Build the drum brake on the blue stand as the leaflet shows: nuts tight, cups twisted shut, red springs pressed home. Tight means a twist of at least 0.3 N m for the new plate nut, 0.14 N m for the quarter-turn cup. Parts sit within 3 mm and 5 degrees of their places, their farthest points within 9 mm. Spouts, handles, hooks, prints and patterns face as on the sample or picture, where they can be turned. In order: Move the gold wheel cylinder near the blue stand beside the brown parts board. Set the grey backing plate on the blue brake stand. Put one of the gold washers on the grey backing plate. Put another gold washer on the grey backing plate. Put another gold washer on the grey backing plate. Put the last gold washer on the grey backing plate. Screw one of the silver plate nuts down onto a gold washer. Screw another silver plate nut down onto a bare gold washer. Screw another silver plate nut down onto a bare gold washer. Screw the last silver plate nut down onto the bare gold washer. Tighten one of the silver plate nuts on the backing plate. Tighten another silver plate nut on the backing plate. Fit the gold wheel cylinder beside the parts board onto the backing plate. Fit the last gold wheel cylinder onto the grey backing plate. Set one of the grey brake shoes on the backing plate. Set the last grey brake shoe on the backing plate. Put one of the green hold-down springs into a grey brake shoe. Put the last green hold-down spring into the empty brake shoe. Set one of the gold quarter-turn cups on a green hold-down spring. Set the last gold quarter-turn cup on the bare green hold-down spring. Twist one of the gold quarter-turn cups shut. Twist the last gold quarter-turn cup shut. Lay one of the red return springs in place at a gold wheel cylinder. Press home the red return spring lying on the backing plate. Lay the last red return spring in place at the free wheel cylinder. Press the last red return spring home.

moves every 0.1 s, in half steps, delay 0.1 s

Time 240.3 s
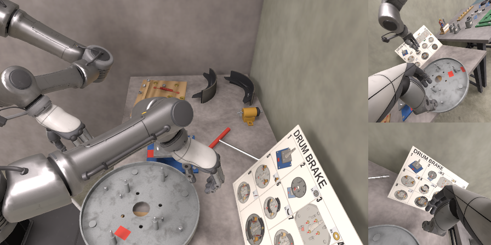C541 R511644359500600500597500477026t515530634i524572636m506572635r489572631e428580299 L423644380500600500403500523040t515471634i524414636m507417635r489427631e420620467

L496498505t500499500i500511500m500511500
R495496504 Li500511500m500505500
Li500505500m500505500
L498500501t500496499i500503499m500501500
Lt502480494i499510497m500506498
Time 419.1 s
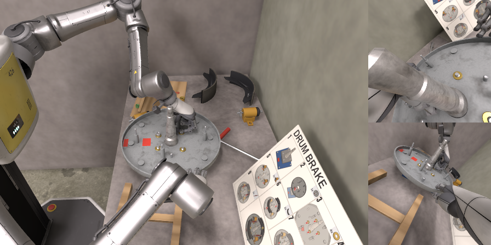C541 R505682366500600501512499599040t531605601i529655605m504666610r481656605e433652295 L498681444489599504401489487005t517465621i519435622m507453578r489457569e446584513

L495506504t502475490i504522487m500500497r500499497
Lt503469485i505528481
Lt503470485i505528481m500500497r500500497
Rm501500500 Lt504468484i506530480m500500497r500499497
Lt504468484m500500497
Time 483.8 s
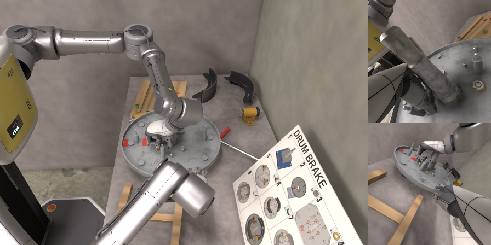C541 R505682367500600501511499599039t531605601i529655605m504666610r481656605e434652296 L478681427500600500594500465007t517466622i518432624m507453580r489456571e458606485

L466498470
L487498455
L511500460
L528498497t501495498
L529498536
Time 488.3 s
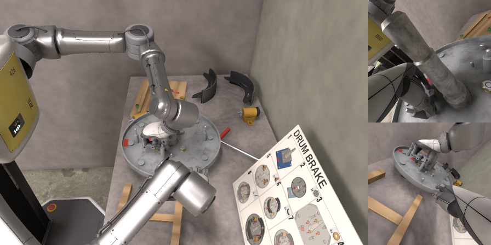C541 R505682366500600502511498599038t531605601i529655605m505664611r481656605e434652296 L476682421500600501594500466008t517467622i518432624m507453580r489456571e459607479

L510500552
Rm500497504 L486500545
L468500506
Rm500498502 L468498469
Rm500498502 L486498453e506504464
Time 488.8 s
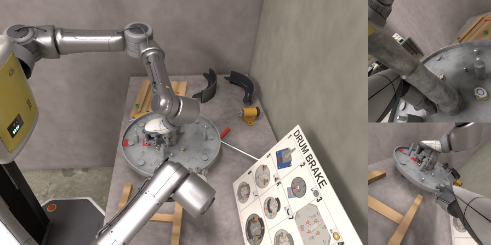C541 R506682367500600502511498599039t531605601i529655605m505665611r481656605e434652296 L476682427501600502594500466009t517468622i518433624m507453580r489456571e458606485

Rm499498502 L504498448t500498500e508504447
Rm499498503 L522498486
L528498532t500499500i500499500
L516500550t500502500i500499499
Rm500498502 L498498538
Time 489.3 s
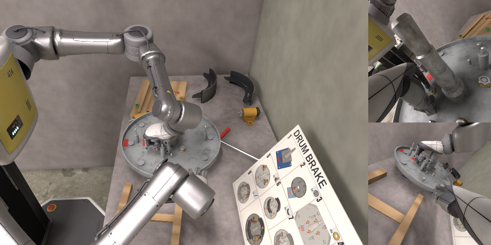C541 R505682366500600501511499599040t531605601i529655605m504666610r481656605e434652296 L478681424500600500594500465010t517466622i517427625m507453580r489456571e458607483

L485498506i500502499
L480498482t500501500i500501500
Rm500497503 L485498479
Rm500496504
hold
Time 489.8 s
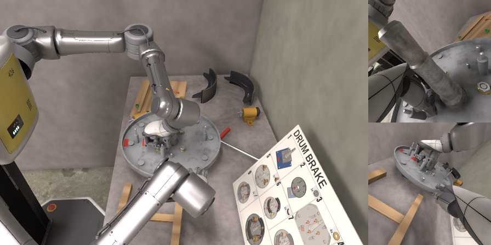C541 R505682366500600501511499599039t531605601i529655605m505666609r481656605e434652296 L476681424500600501594500465011t516469622i518430624m507453580r489456571e458607483

hold
Rm500497504
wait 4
Rm500497503
hold
hold
L498498501500474500500t500499500e499498508
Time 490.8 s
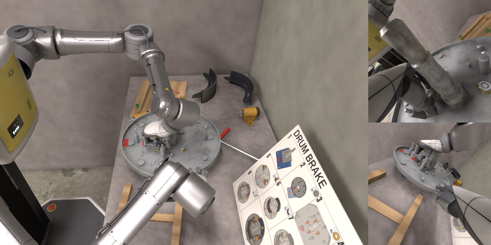C541 R505682366500600501511499599039t531605601i529655605m505666610r481656605e434652296 L476681424500600500594500465011t516469622i518430624m507453580r489456571e458607483

Rm500497504 L498498501500450500500t500498500i500502500
L500498503500458500500t500497499i500502499
Rm500496504 L497500502t501490497i502510496m500500498r500500498
Lt500497500i500502500m499500500r500501500
Rm500497503 Lt500502501m500500501
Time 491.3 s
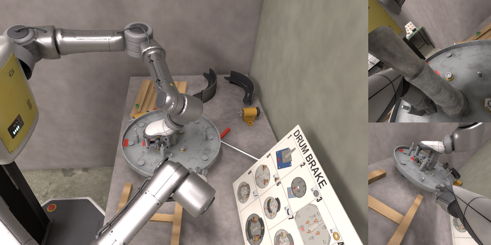C541 R505682366500600501511499599039t531605601i529655605m505665610r481656605e434652296 L476682424500600501599500489004t517465621i519435622m507453579r489456570e458607486

L498500501t501489496i502509496m500500499r501500500
Lt502476490i504522488m500500497r500500497
Lt504468484i506528481m500500496
L497500502t504469485m500500497r500500497
L497512502t504468484i505529481m500500497r500500497
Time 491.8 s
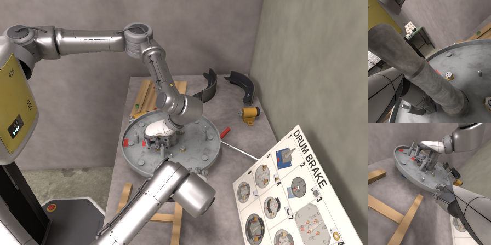C541 R505682366500600501511499599039t531605601i529655605m505666610r481656605e434652296 L476682423500600500599500489003t517463621i520436622m507453576r489457568e457607486

L497524502t504468484m500500497r500500497
L497526502500504500500t504468484m500500497r500499497
L497524502500506500500t504467485i506528482m500500497r500499497
Rm501497504 L497524502498510501500t504467485m500500497r500499497
L497524502500512503500t504467485m500500497
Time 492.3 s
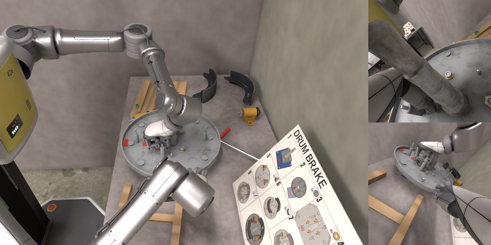C541 R505682366500600501511499599039t531605601i529655605m504666610r481656605e434652296 L476682423501600499599499485003t517464620i519436621m507453570r489456562e458608486

L497524502501512502500t504467485m500499497r500499498
Rm501498503 L497524502501512502500t504467485
Rm501498502 L497522502500512500500t504467486m500499499r500498499
L497522502500514500500t504467486
Rm501497503 L497522502500514500500t504467486
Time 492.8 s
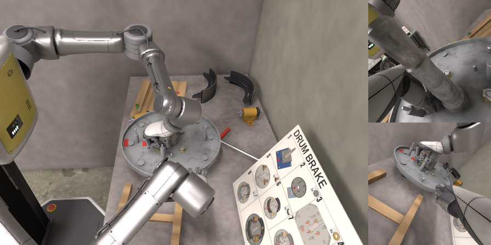C541 R505682366500600501512499599039t531605601i529655605m505666610r481656605e434652296 L476682423501600500597499476004t517464620i519435621m507452568r489454560e458608484

L497522502500514503500t504467485e501508487
Rm501496504 L497522502500512503500t504468485
L497522502500512500500t504468485
L497522502500514500500t504468486
L497522502498514501500t504468486
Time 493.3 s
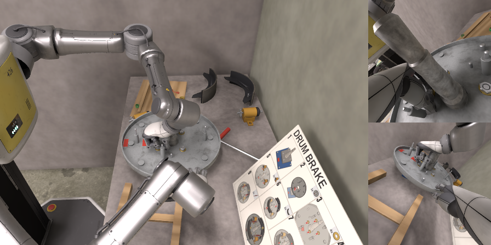C541 R505682366500600501512499599039t531605601i529655605m505665610r481656605e434652296 L476682423501600500594499467004t518464620i519435621m507452568r489453560e458607482

L497522502500514503500t504468486
L497522502501514502500t504468486
L497522502500514500500t504468486
L497522502498514501500t503468486
L497522502498514501500t503468486
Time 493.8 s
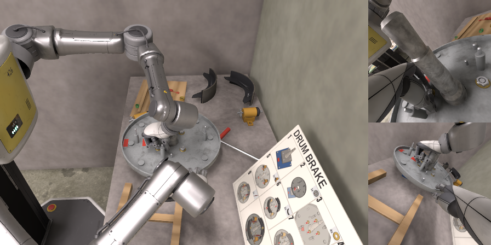C541 R505682366500600501512499599039t531605601i529655605m505665610r481656605e434652296 L476682423501600500591499458004t518463620i519435621m507452568r489453560e458607481

L497522502501514502500t503468485
L497522502501514502500t503468485e501506487
L497522502500514503500t503468485e501498487
L497522502498510501500t503468486e502502486
Lt503468486
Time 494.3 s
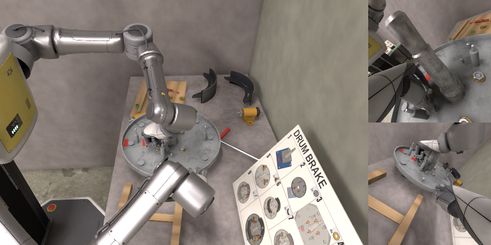C541 R505682366500600501512499599039t531605601i529655605m505666610r481656605e434652296 L476682423501600500586500450004t518463620i519435621m507452568r489453560e459605479

Lt503468486
Lt503468485
Lt503468486
Lt503468486
L495520504t503475490i505523488
L495508504t501491498i502509497
Rm501497504 L497496502t500501500i500500501
L497494502i500499500
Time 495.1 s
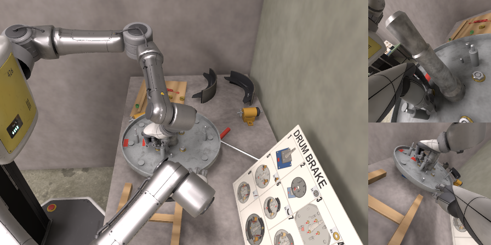C541 R506683366500600501511499599039t531605601i529655605m505666610r481656605e434652296 L476682424500600500586500449005t517464621i519434622m507452568r489453560e459604479

L497494502
hold
hold
Rm500497503 L498496501
Rm499497503
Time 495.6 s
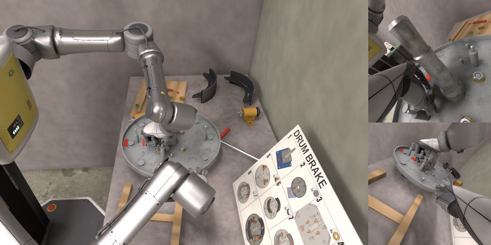C541 R505682366500600501511499599039t531605601i529655605m505666610r481656605e434652296 L476681424500600500586500449006t517465621i519433621m507452568r489453560e459604479

hold
hold
hold
L497500502500486500500i500501500
L497500502500472500500t499502502i499498503m500501512r500503511
L497502502500476500500t500500501i500500501
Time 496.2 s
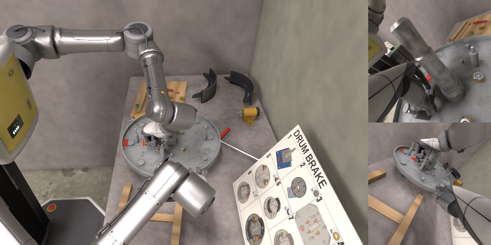C541 R505682366500600501511499599039t531605601i529655605m505666610r481656605e434652296 L476681424500600500590500457006t517465621i518433622m507453571r489455563e459604481

Lt500498500i500502500m500500508r500502507
Lt500494499i501505498m500499500r500500499
L498500501i501505499m500500498
Rm500496504 Lt501493498i501505498m500500498
L497502502t501493498i501506498m500500498r500500499
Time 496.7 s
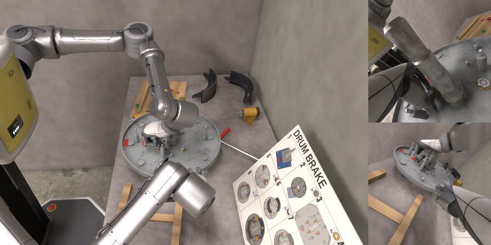C541 R505682366500600501511499599039t531605601i529655605m505666610r481656605e434652296 L476681423500600500592500461004t517464622i519435623m507453577r489456568e459605481

L497514502t501492498i501507498
L497526502500502500500t501491497i501508497r500499499
L497524502500506500500t501490498m500500499
L498524501500510500500t501489498i501509497r500500499e500512490
L498522501498512501500t501488498r500500499e502512486
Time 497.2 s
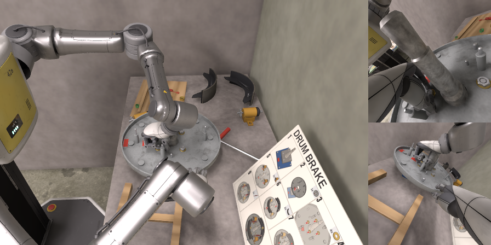C541 R505682366500600501511499599039t531605601i529655605m504665610r481656605e434652296 L476682424501600500590500457004t517464620i519435621m507453575r489456567e459605480

L498522501498512501500t501488498i502510497m500500499e500514490
Rm501497504 L497522502498512501500t501488498e502516489
Rm501496505 L497522502500512500500t501488498e500514490
Rm500497503 L497522502500514500500t501488498e500514493
L497522502498514501500t501487498
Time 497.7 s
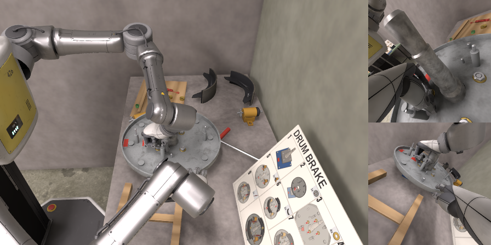C541 R505682366500600501511499599039t531605601i529655605m505665611r481656605e434651296 L476683424501600500586500449005t517464620i519434621m507453574r489456566e459605479

L496522501498514501500t501488498i502512497
L496522501500514503500t501487498r500500499
Rm501497504 L496522501501514502500t501487498e501506487
L496522501500512500500t501487498e502498489
Lt501487498e501502492
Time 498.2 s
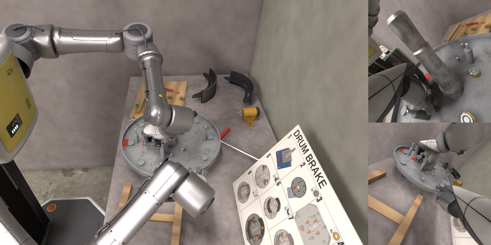C541 R505682366500600501511499599039t531605601i529655605m505666610r481656605e434652296 L477683424501600501581500441005t518464619i519433622m507453574r489456565e459603477

L494520502498504501500t501487498i502514495
Lt501486498i502515495m500500499
Lt501485497i502515494
Rm500497503 Lt501484497i502516494
Rm499497503 Lt501484496i503517493
Lt501483496
Lt501482496i503518492m500500499r500499499
L496518501t501486497i502514494r500500499
L496506501t500495499i501505498m499500500r500501500
Rm500498503 L494494502t500501500i500500501m500500501r500501501
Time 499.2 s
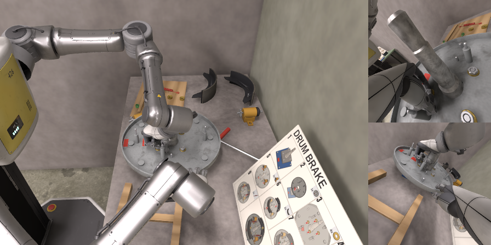C541 R505682366500600501511499599039t531605601i529655605m505665610r481656605e434652296 L477683424501600500580500440005t517464620i518433622m507453572r489456564e459602477

L496490501i500499500
L496492501500502500500i500499500
Rm499496504 L496494501t500499500i500501500
Rm499496504 Lt500499500i500501500
Rm499497503
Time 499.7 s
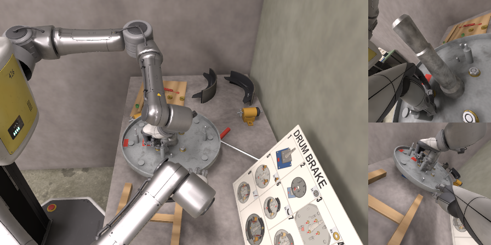C541 R505682366500600501511499599039t531605601i529655605m505666610r481656605e434652296 L476681424500600500579500439007t517465620i518433623m507453573r489456565e459602477

hold
Rm499498502
hold
Lt500498499
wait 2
L498498501500468500500
Rm500497503 L498498501500440500500t499504502i500500501m500500507r500501506e500506520
L498500504500450500500t500497501i501506498m500500505r500500505
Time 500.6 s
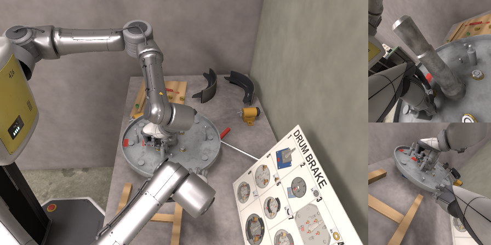C541 R505682366500600501511499599039t531605601i529655605m505666610r481656605e434652296 L476681423500600501592500461007t517466621i518433623m507453577r489457569e459602480

L498502504t501487497i503516493m500500501r500499501
Rm499497503 Lt502474490i505525485m500500497r500500497
Rm499497504 Lt503470486i506527482m500500497r500500497
Lt503470486m500500497r500500497
L498504501t503469485i506529481m500500497r500500497
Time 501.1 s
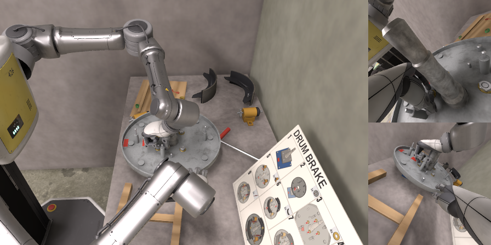C541 R505682366500600501511499599039t531605601i529655605m505666610r481656605e434652296 L476681424500600500594500465003t517464621i519436622m507453575r489456566e459602481

L498514501t503469485m500500497r500499497
L498526501t503469485m500500497r500499497
Rm500497503 L498528501498506501500t503469485m500500497r500499497
L497526502498512501500t503469486m500500497
Rm501497503 L497522502500516500500t503469486m500499498r500499498
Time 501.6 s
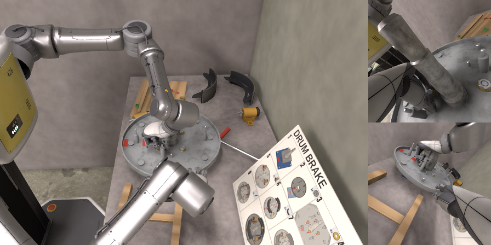C541 R505682366500600501511499599039t531605601i529655605m504665610r481656605e434652296 L476682424500600500592500460004t517464621i519436621m507453569r489455561e459603480

L498522501500516500500t503469486m500499498
Rm501497503 L498522501500516500500t503468486r500499499
L497522502501518502500t503469486m500499499
L497522502501518502500t503469486e502506486
Rm501497504 L497522502498518501500t503469486
